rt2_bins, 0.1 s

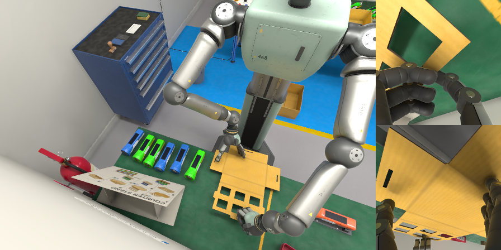R 340 -56 833, 52 22 -83, -67 70 -24, 126, tips 0 -76 145, 23 74 147, 0 74 147, -23 74 147. L 641 113 853, 8 -30 -95, 79 60 -12, 0, tips 0 0 145, 23 -11 109, 0 -11 108, -23 -11 109. Base. Camera 808 4 1872, -45 -30 -84, -45 89 -8

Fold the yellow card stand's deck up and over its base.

0 128 128 127 128 128 128 0 128 128 128 128 128 128 128 128 128 128 128 128 127 128 128 128 128 128 255 128 128 128 128 128 128 128 128 128 128 128 128 128 128 128
